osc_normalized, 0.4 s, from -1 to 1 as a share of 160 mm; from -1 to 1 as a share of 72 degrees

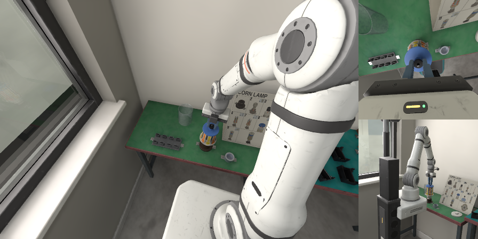R 434 145 958, 0 0 -100, -8 -100 0, 22. Base. Camera -5 172 1547, 58 18 -80, 30 -95 0

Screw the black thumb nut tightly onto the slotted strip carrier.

[0.002, -0.002, 0.002, 0.006, 0.001, -0.663, 1.00, 0.000, 0.000, 0.000]
